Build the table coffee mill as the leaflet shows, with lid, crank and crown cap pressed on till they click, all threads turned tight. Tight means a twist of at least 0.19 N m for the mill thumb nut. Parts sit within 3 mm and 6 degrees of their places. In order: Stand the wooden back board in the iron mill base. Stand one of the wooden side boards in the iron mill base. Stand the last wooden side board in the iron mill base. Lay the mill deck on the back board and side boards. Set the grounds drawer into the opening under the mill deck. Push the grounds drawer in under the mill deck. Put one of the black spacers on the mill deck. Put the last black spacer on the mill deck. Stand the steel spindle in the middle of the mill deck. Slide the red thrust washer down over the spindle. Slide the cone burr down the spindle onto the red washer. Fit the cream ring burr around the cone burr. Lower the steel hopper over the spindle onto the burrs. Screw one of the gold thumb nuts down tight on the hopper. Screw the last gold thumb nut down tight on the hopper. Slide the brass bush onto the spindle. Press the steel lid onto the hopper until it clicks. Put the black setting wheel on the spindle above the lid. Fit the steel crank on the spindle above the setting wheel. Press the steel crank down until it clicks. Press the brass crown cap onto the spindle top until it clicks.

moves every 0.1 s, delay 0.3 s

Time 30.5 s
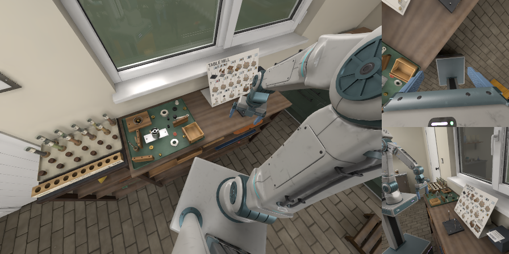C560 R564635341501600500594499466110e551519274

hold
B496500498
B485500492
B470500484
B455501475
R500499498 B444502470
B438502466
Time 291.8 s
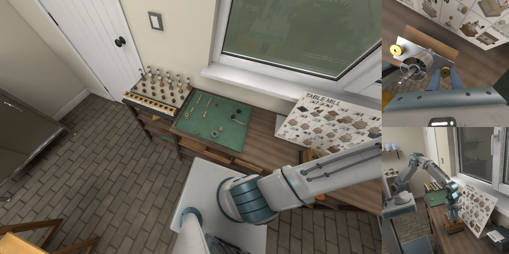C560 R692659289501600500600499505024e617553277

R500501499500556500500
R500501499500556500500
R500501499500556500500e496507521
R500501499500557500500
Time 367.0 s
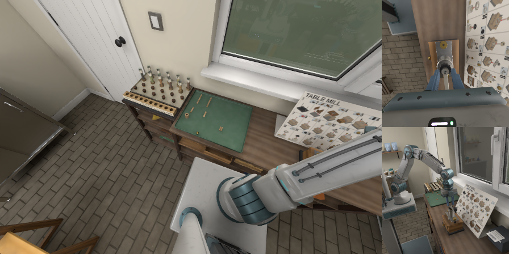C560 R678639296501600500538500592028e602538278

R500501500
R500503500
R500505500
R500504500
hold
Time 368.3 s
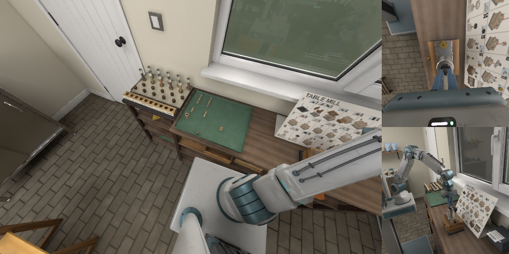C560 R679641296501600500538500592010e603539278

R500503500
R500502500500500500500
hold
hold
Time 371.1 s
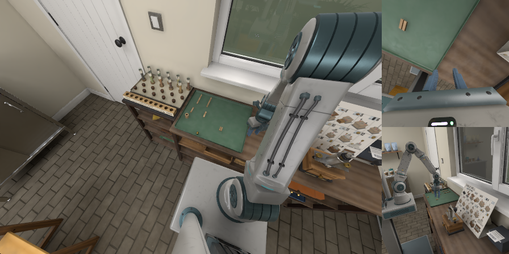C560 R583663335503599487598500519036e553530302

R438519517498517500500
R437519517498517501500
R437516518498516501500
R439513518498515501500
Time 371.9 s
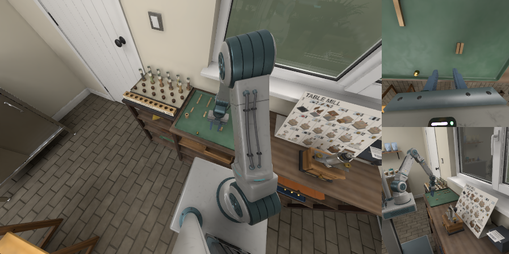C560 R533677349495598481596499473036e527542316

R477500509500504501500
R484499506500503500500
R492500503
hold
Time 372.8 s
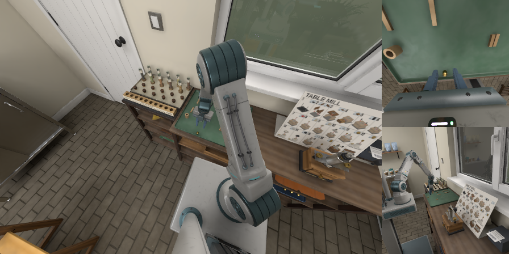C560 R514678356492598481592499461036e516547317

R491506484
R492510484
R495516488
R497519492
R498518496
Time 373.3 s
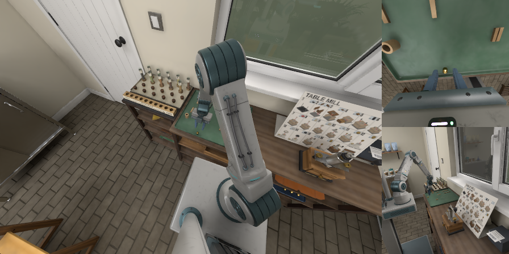C560 R512679352492598481592500461036e515547316

R499513498
R500507498
R500503499
hold
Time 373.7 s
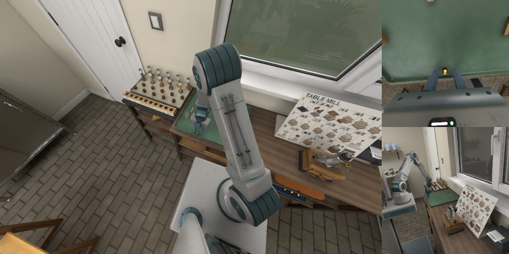C560 R510686348492598481592500461036e514550318

hold
hold
R500500500500500500464
hold
hold
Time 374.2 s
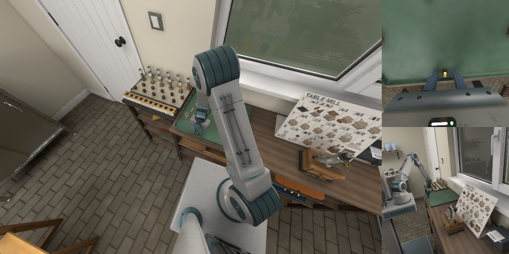C560 R510688348492598481592500461036e513551319

hold
R501496500
R503491499
R507489498
R514492495
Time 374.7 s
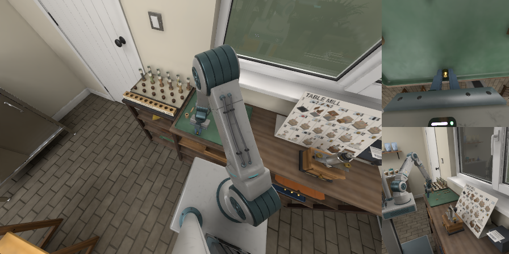C560 R510688348492598481592500461015e513551319

R524496493
R536498490
R548497489
R558492489e532489501
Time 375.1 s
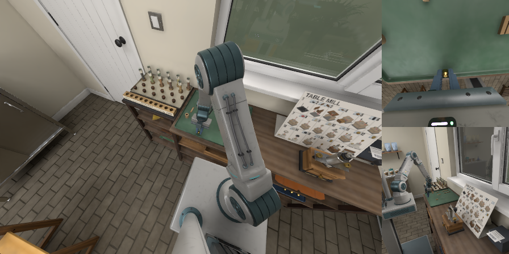C560 R512684347492598481592500461015e515548318

R563486491e534487497
R565481492e534486494
R564479493500500500500e533487491
R564478493e531487490
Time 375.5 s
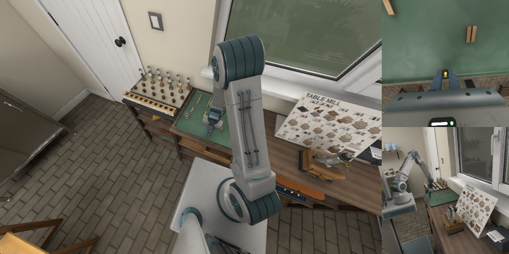C560 R530683343492598481592500461015e526545318

R563477491e530489488
R563476489e529489487
R562477485e528490486
R561477483e526491487
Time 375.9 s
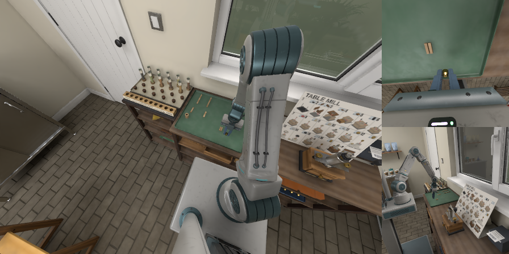C560 R556675340492598481592500461015e540539315

R560477481e525492486
R560477480e524493487
R560477479e524495487
R560477478500500500500e524496488
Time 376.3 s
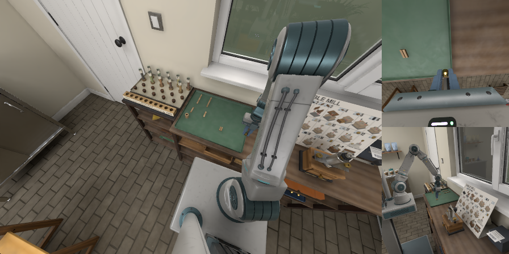C560 R582665335492598481592500461015e552535310

R560477477e524498489
R560476477e524500491
R560476477e524502492
R560477477e525504494
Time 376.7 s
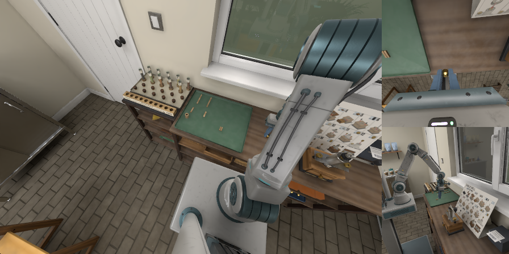C560 R606656326492598481592500461015e562533304

R560478477e527506495
R560478478e528508496
R560479478e530511497
R560482478e533514498
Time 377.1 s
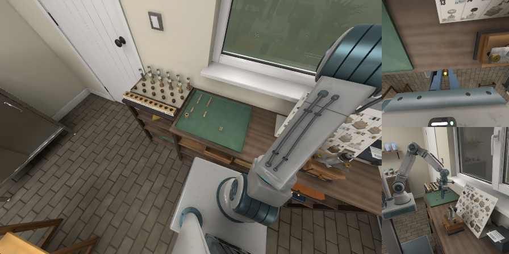C560 R628647318492598481592500461015e572533301

R558486480e534517498
R553491483e534519498
R545495487500499499500e530519498
R537498489e525517498
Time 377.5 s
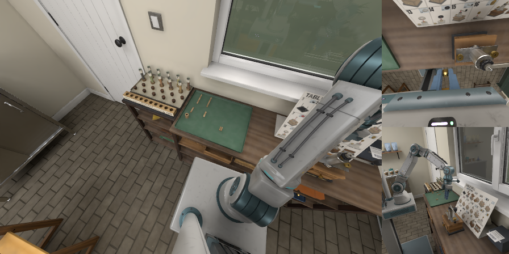C560 R655638308492598480592500460015e585538300

R529499492
R521500494
R512500497
R505500499
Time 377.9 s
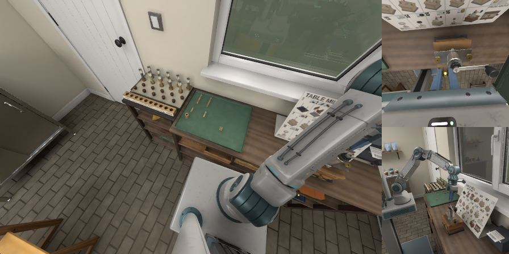C560 R674635302492598480592500461015e597545299

hold
hold
hold
hold
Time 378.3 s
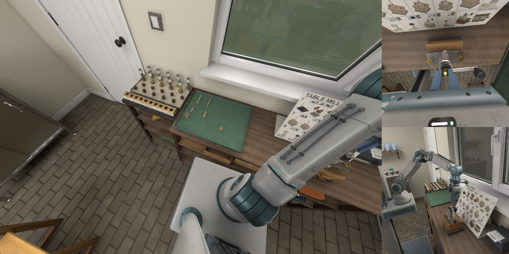C560 R680635300492598480592499461015e601549298

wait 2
R497501494
R495502489
R495502487
R496502490
R498504494
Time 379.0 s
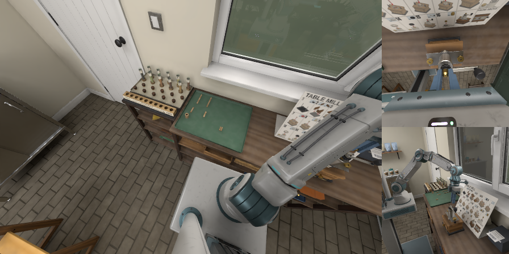C560 R680635299492598480592499461015e601548298

R499505498
R500506500
R500506500
hold
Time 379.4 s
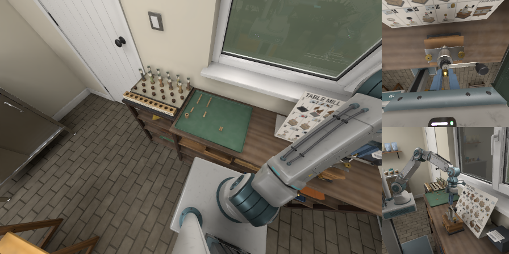C560 R678636295493598480592499461015e600547297

hold
hold
R499503500
R500505500
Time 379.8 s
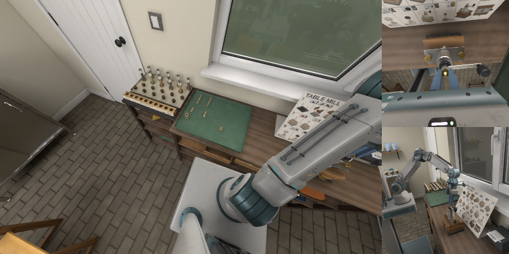C560 R678639295492598480592499461015e601547297

R500507500
R500507500
R500507500
R500509501
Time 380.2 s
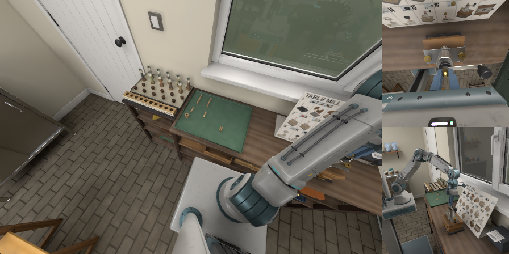C560 R678640295492598480592499461015e601548297

R500509500
hold
hold
hold
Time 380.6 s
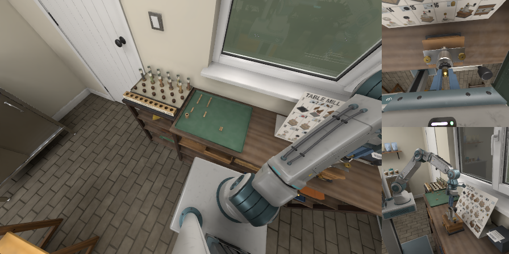C560 R678641295493598480592499461015e602548298

R500503500
R500500500
R500497500
R499494500
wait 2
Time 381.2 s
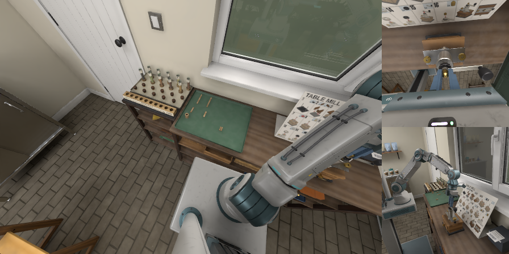C560 R678641295492598480592499461015e602548297

hold
R500501500
R500503500
R500503500
hold
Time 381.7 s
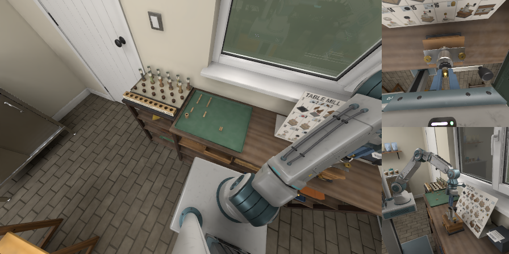C560 R678640295493598480592499461015e601547297

hold
R500492500500500500540
R499485499500500500540
R498480496500500500540
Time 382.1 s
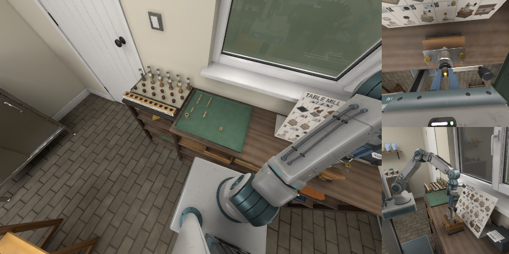C560 R678641295492598480592499461015e602548297

R495482490500500500526
R492484480
R487485471
R484484463e485481485
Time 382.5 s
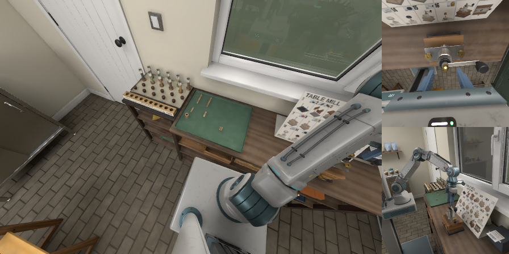C560 R678635294492598480592499461069e600546296

R483483461
R485485465
R487488471
R491491478
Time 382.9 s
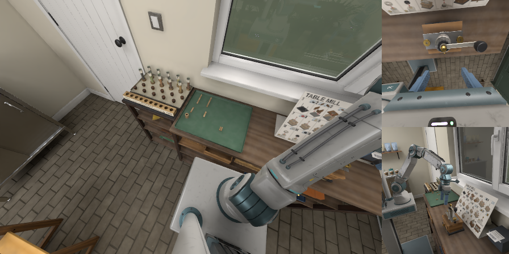C560 R672629282493598480592499461079e595539291

R494494485
R497497492
hold
hold
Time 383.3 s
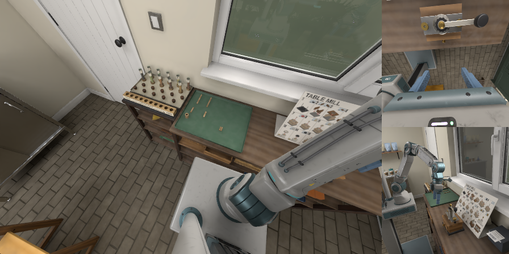C560 R668624272493598480592499461079e590533285

hold
hold
hold
hold
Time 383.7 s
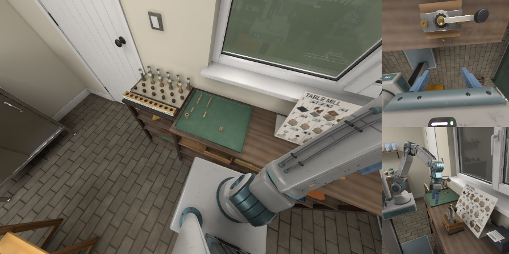C560 R667623270493598480592499461079e590532283

hold
hold
hold
hold
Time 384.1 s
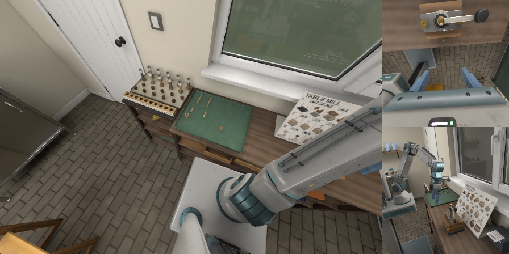C560 R667623270493598480592499461079e590533284

hold
hold
hold
hold
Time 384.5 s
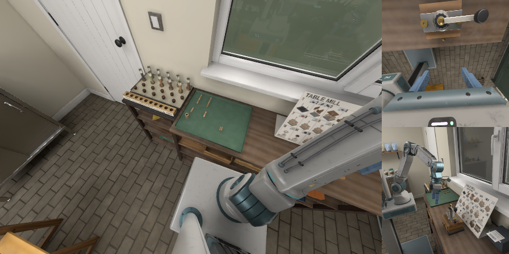C560 R667623270493598480592499461079e590533284

done
